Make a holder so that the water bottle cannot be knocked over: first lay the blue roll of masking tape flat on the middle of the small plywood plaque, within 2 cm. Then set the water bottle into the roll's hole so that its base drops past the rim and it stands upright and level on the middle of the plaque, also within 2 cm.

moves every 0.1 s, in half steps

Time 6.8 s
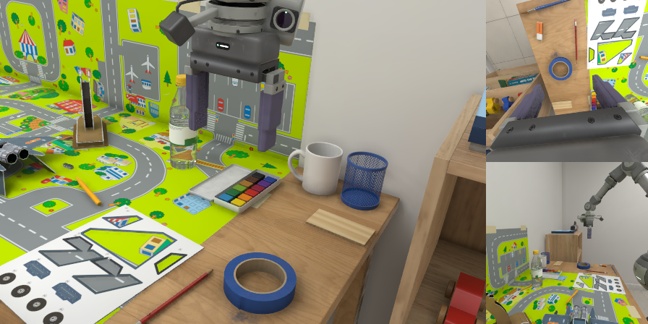C527 R497558383500600500415500553094e437447352

R500500500500500500460
R501506502502500499460
R502516506503502498460
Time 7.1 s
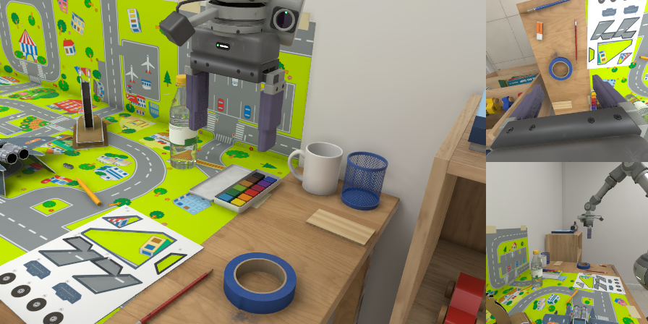C527 R497558383500600500415500553094e437447352

R506536511506506495500
R510558520511510491475
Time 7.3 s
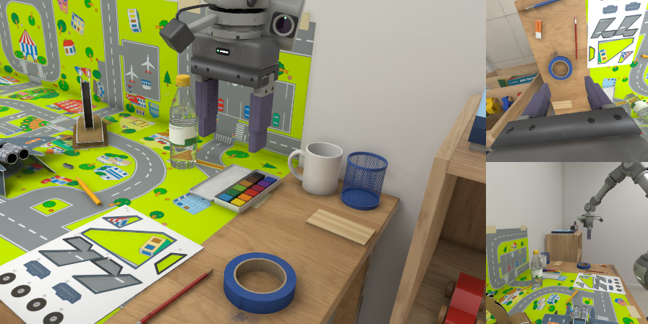C527 R497560384501600501416500554055e438448353

R515582526516514488500
R517602532519518482500
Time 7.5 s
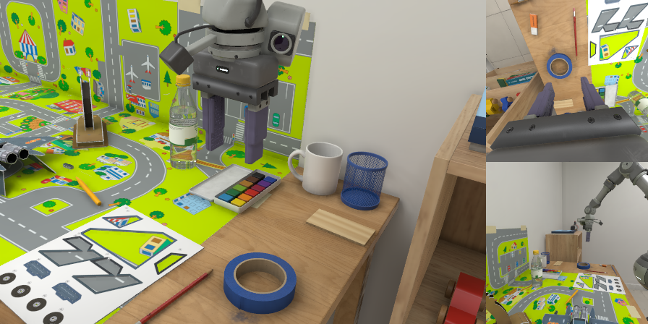C527 R498566386504600505418500557052e441450354

R519614534521520481500
R520618535522522480500
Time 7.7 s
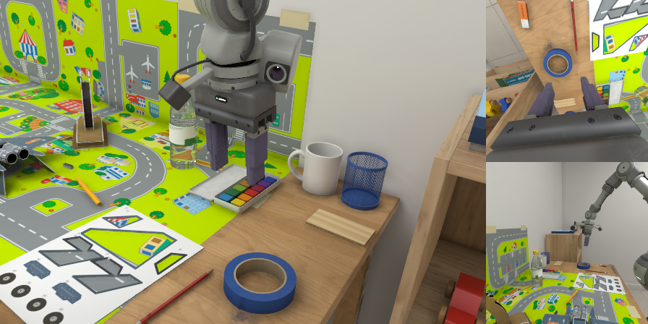C527 R500576389510599510421501562052e445454356

R517620532522522480500
R518620529522522480500
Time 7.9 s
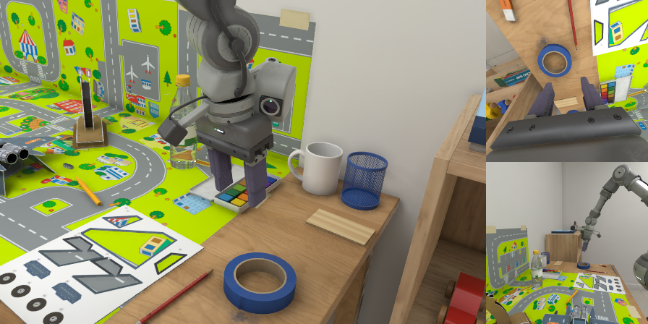C527 R502586391516598516425501567052e451459357

R514616525521518481500
R512606519517514486500
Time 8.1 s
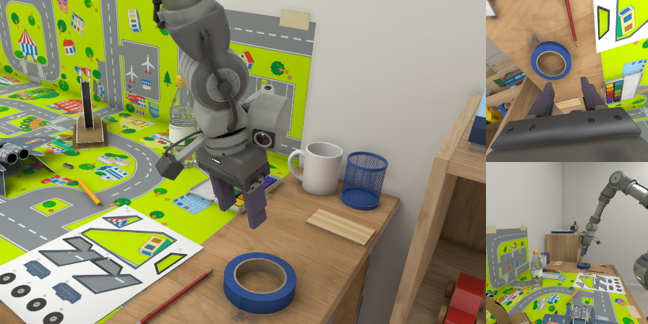C527 R503596394522595520429501571052e457465358

R507586512511508491500
R505562506506504495500
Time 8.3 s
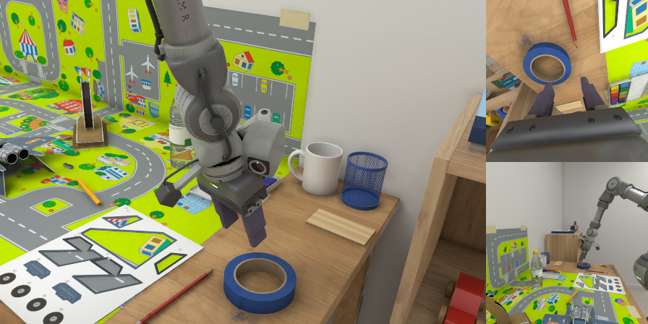C527 R504604395525594523432500573052e462472358

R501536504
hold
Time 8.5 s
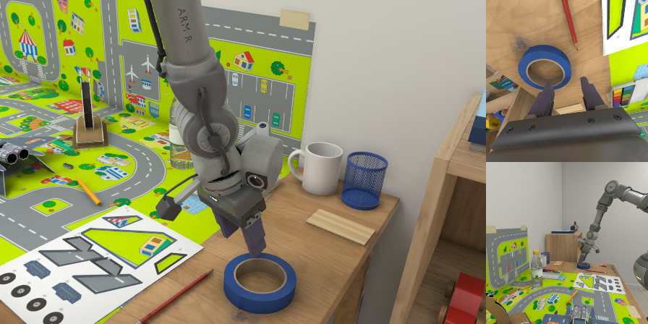C527 R504608395526593524432500573052e464475359

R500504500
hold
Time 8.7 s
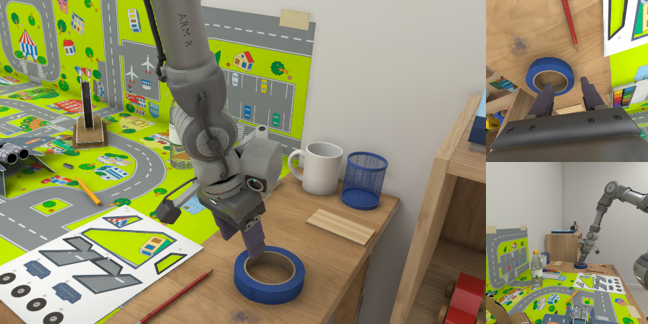C527 R504608395526593524432500573052e464476359

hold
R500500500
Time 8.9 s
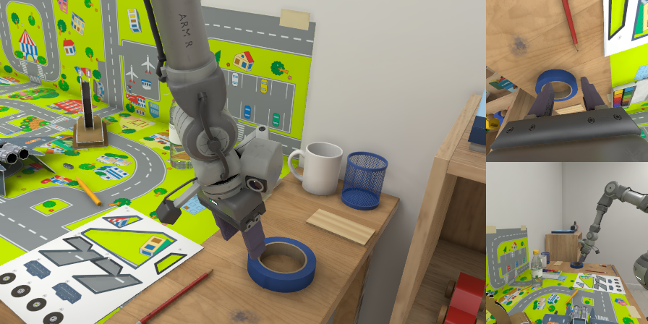C527 R504609395526593524432500573052e464476359

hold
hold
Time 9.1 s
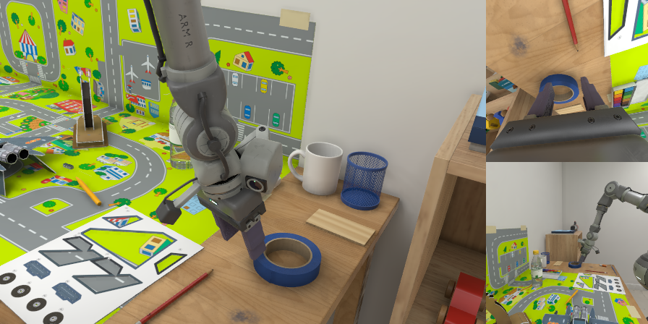C527 R504609395526593524432500573052e464476359

hold
R506500508
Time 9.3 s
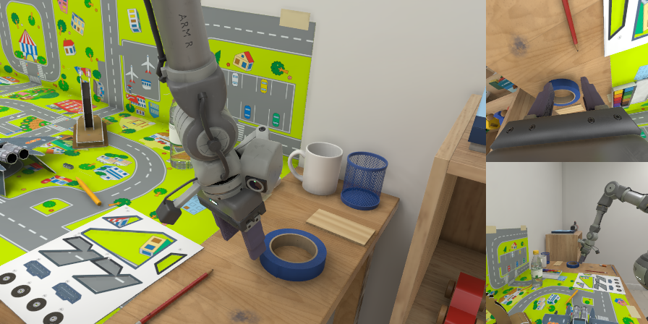C527 R504609395526593524432500573052e464476359

R515500519
R532500541
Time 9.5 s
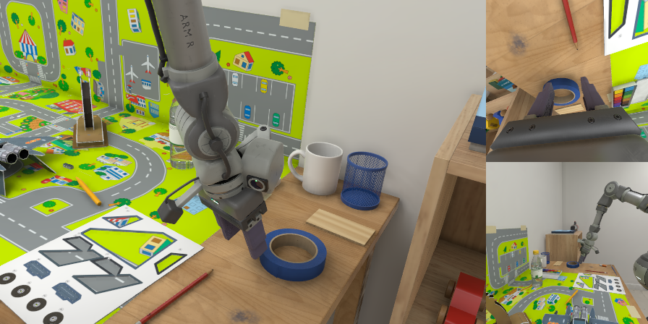C527 R505609396526593524432500573052e464476360

R548498561
R559498576
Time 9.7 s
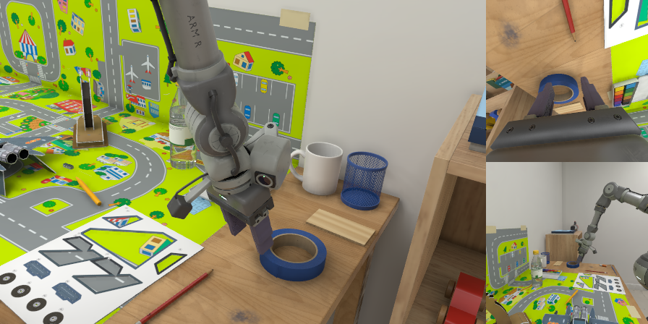C527 R508609401526593524432500573052e464478363

R561500582
R552514566
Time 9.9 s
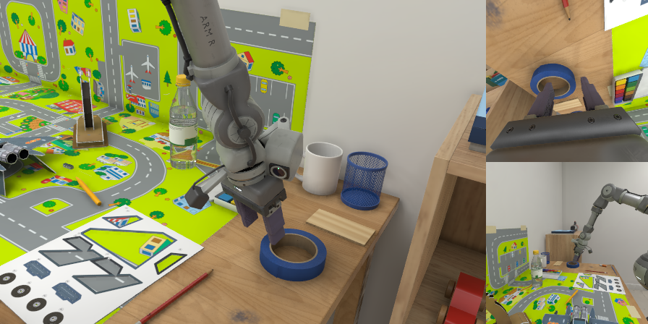C527 R513609408526594524432500573052e464481367

R538528549
R521548527
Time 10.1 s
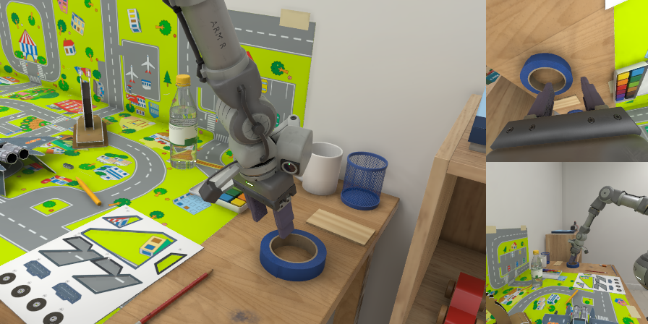C527 R517611412526594524432500573052e464485371

R509558511
R501552502
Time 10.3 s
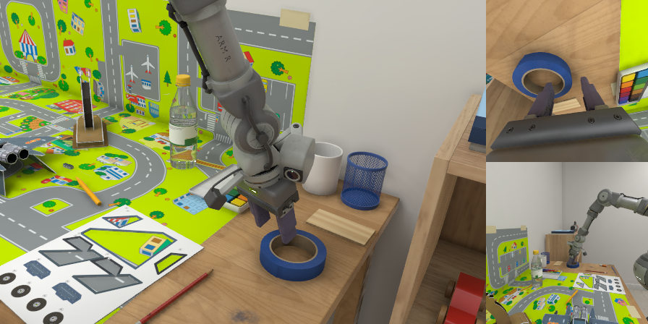C527 R518615414526594524432500573052e466490372

R500538500
hold
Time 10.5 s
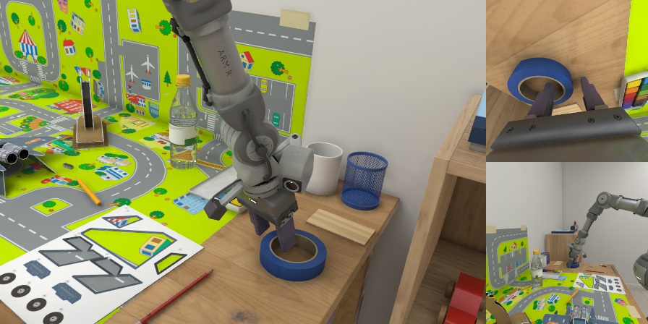C527 R518619414526594524432500573052e467493373

R500508500
hold
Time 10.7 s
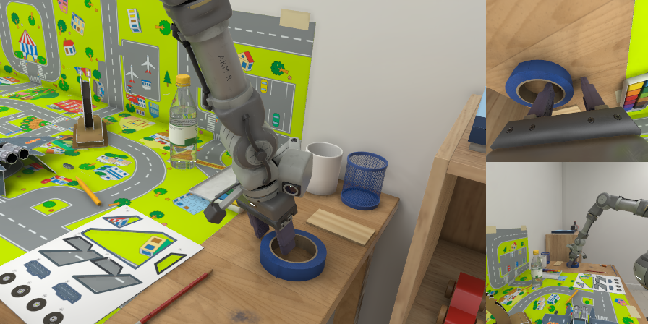C527 R518620414526593524432500573052e467494373

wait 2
R500500500500500500460
R500498500500500500460
R500498500500500500460
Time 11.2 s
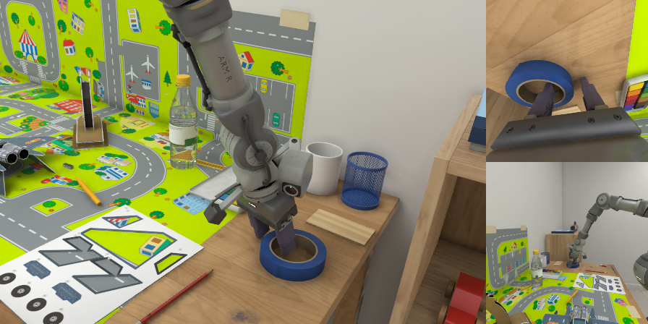C527 R518620414526593524432500573052e467494373

hold
hold
